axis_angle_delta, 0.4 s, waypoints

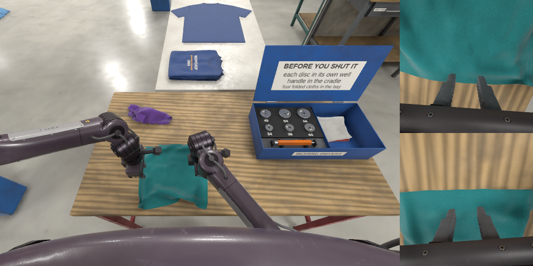R 416 -1 51, 0 0 -100, -100 -7 0, 34. L 409 230 51, 0 0 -100, -100 -9 0, 34. Base. Head 0 56. Camera 127 2 749, 56 0 -83, 0 -100 0

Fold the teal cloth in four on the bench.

right position: 0.4 0.1 -3.7; rotation: -0.09 -0.05 -1.00 0.6
left position: -0.4 -0.2 -3.7; rotation: -0.05 0.04 -1.00 1.3
base: 0.0 0.0 0.0
